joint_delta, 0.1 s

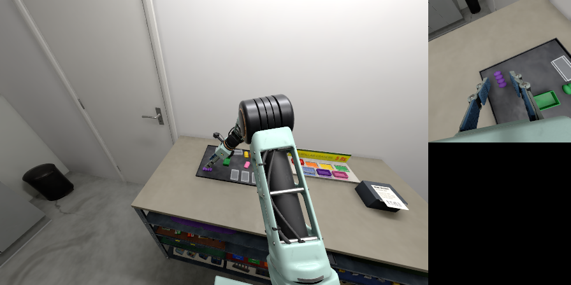R joints -23 44 -13 91 -121 -47 73, 590 283 78, 11 54 -83, 98 -19 1, 55. Torso joints 365. Base. Camera 6 151 666, 79 15 -60, 18 -98 0

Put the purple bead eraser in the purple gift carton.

R425466459560527606642514 B500500500
